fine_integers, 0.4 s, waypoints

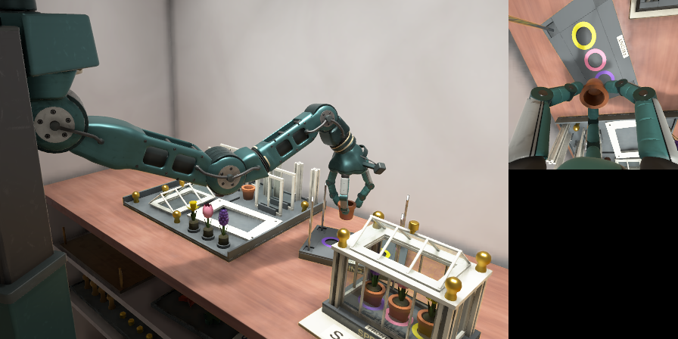R 484 -505 135, 4 -8 -100, -41 91 -9, 40, tips 0 -27 152, 25 15 152, -25 14 152. Base. Camera -523 -533 573, 91 25 -34, 27 -96 2
48368,-50513,13486,-6631,30425,-1297,3981,0,-2657,15204,2528,1459,15193,-2499,1443,15198,0,0,0

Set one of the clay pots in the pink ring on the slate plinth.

46987,-53373,7713,-5889,30591,-1428,2539,0,-1849,14932,1479,847,14834,-1542,867,14852,-1,0,2
